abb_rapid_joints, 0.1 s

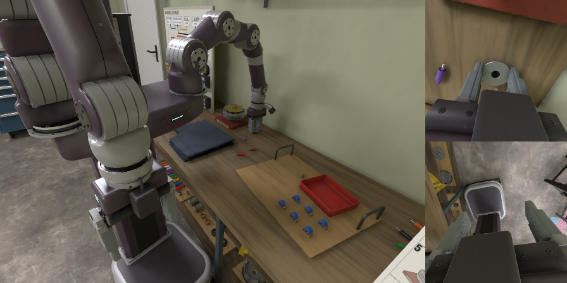R joints -3 15 26 114 0 25 3, 376 -170 236, 0 0 -100, 0 -100 0, 94. L joints 91 60 31 65 0 24 79, 54 628 23, 0 0 -100, 18 98 0, 43. Torso joints 796. Base. Camera 627 -252 555, -61 60 -51, 70 72 1
T_ROB_R: MoveAbsJ [-3.1,14.6,26.4,114.0,0.1,25.1,3.0], vmax, fine, tool0;
T_ROB_R: g_MoveTo 94.0;
T_ROB_L: MoveAbsJ [90.9,60.3,30.8,64.9,0.3,24.0,78.7], vmax, fine, tool0;
T_ROB_L: g_MoveTo 43.4;
Set_torso [796.0];
Set_base [0.0,0.0,0.0];

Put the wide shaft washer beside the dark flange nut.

T_ROB_R: MoveAbsJ [-3.1,14.6,26.4,114.0,0.1,25.1,3.1], vmax, fine, tool0;
T_ROB_L: MoveAbsJ [90.8,60.3,30.8,64.9,0.3,24.1,78.8], vmax, fine, tool0;
T_ROB_L: g_MoveTo 58.4;
Set_base [0.0,0.1,0.0];
